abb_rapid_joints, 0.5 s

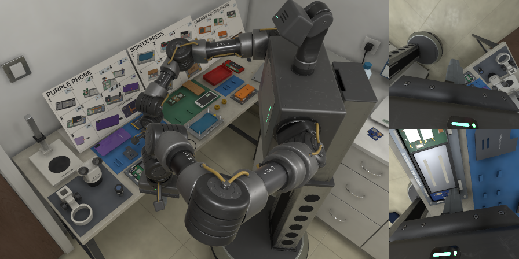R joints 83 1 -110 72 -69 -1 112, 538 -42 850, 1 0 -100, 77 -64 1, 0. L joints 130 47 -124 123 -73 20 66, 437 332 1107, 0 0 -100, 100 -9 0, 0. Torso joints 791. Base. Camera 312 795 1967, 5 -66 -75, -100 -7 0
T_ROB_R: MoveAbsJ [82.7,1.3,-109.5,72.0,-69.0,-1.3,111.6], vmax, fine, tool0;
T_ROB_R: g_MoveTo 0.0;
T_ROB_L: MoveAbsJ [129.6,46.8,-123.7,123.2,-73.0,20.1,66.2], vmax, fine, tool0;
T_ROB_L: g_MoveTo 0.0;
Set_torso [790.8];
Set_base [0.0,0.0,0.0];

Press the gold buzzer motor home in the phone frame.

T_ROB_R: MoveAbsJ [83.9,2.1,-108.7,73.8,-70.3,-0.8,111.3], vmax, fine, tool0;
T_ROB_R: g_MoveTo 40.0;
T_ROB_L: MoveAbsJ [129.8,46.8,-123.6,123.3,-73.1,20.3,66.2], vmax, fine, tool0;
Set_torso [789.5];
